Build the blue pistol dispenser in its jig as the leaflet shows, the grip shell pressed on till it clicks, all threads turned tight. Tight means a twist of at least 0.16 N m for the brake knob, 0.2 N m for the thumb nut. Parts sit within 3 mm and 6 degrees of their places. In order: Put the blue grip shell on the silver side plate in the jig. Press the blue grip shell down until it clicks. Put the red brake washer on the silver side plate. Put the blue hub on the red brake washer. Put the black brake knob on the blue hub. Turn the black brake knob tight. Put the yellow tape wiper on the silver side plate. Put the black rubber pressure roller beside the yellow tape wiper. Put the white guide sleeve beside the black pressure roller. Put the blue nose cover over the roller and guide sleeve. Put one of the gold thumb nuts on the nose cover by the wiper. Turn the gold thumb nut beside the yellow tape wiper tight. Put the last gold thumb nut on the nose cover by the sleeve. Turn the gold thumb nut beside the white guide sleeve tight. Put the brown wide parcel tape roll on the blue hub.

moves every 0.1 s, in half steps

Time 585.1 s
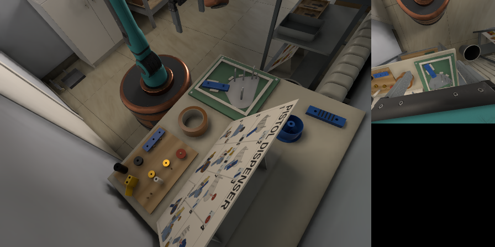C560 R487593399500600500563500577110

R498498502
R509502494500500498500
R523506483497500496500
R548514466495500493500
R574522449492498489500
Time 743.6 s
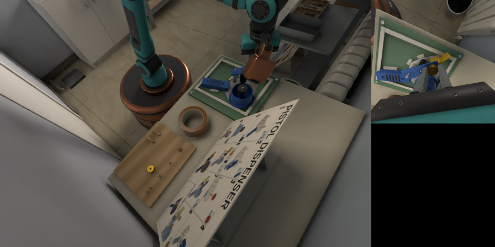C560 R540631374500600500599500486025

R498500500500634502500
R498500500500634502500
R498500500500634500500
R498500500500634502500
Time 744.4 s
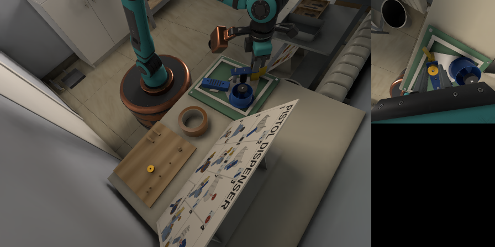C560 R540631374500600500492500400025

R498500500500592500500
hold
R498500500500520500500
hold
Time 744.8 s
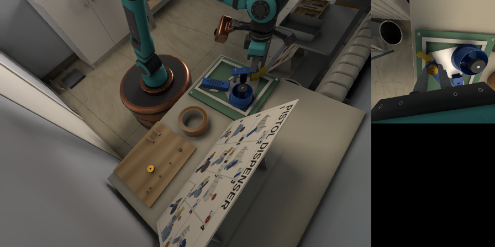C560 R540631374500600500462500408025

hold
hold
R498498500
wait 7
R498498500500500500510
R498498500500500500508
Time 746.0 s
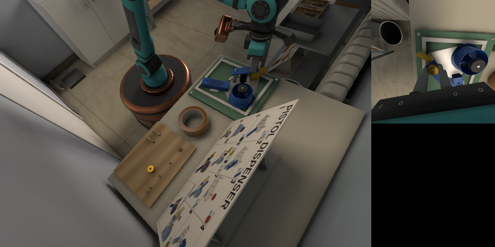C560 R540631374500600500462500408034

hold
hold
R498496502500490500500
R498498502500454500500
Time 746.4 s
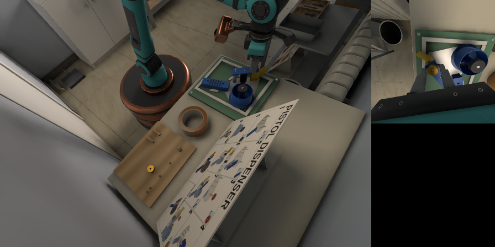C560 R540631374500600500464500407033

R498498502500412500500
R498500500500378500500
R498498500500362500500
R498498500500356500500
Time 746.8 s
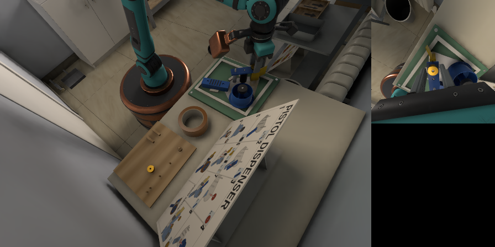C560 R540631374500600500528500404033

R498498500500354500500
R498498502500352500500
R498498502500352500500
R498496502500352500500
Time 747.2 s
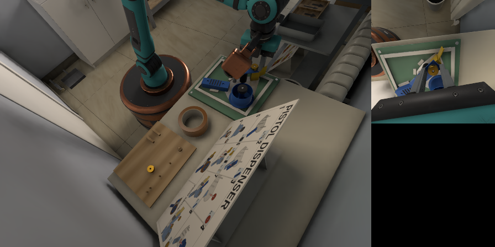C560 R540631374499600500590501456033

R498496500500354498500
R498496500500354498500
R498498500500354498500
R498498500500352500500
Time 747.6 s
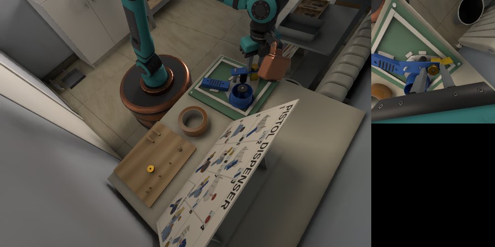C560 R540631374500600500593501536033

R498498500502352500500
R498496500502352500500
R498496502502354500500
R498496502502354498500
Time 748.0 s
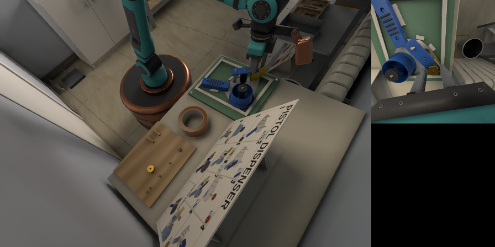C560 R540631374499600500536500593033

R498498502502354498500
R498498500502352500500
R498498500500352500500
R498496500500352500500
